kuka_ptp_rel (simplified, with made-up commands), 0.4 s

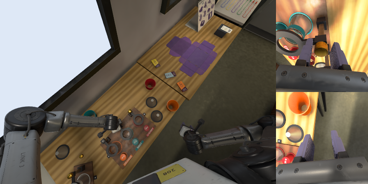R joints -5 64 -77 135 -19 -93 -50, 142 -330 229, 39 -39 -83, -70 -71 0, 40. L joints 72 20 -134 109 50 -53 -152, 315 103 180, 0 0 -100, 99 15 0, 40. Torso joints 639. Base. Head -20 69. Camera 213 -19 962, 34 -12 -93, -34 -94 0

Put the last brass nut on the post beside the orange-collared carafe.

L: PTP_REL {A1 4.14, A2 2.02, A3 1.58, A4 6.39, A5 2.25, A6 -3.20, A7 3.24}
